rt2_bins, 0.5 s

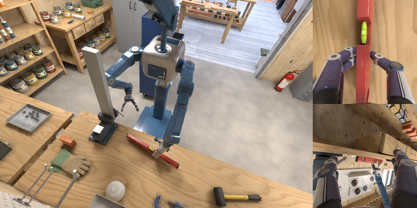R 368 -168 -8, 79 47 -40, -57 79 -20, 126, tips 0 -75 146, 12 74 147, -12 74 147. L 691 211 49, 15 -32 -93, -94 23 -23, 17, tips 0 19 145, 12 -17 146, -12 -14 145. Camera 1133 288 1098, -63 -17 -75, -34 94 7

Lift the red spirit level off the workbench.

0 127 143 132 119 112 148 42 128 139 127 128 115 128 128 115 128 128 128 123 121 122 128 250 128 128 128 128 128 128 128 128 128
